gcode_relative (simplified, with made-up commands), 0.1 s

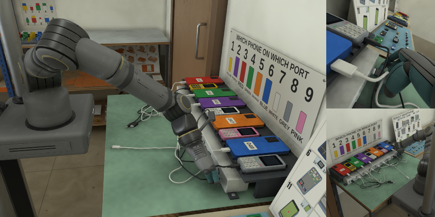R 517 -277 16, 44 -3 -90, -4 -100 2, 4, tips 11 27 90, 16 49 93, 5 38 53. Base. Camera 297 -776 502, 14 88 -46, 99 -15 1

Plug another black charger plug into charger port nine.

G91 G1 X-0.4 Y0.1 Z0.4 A0.2 B0.0 C0.0 S0.0
M100 (index) -0.3 0.5 1.0
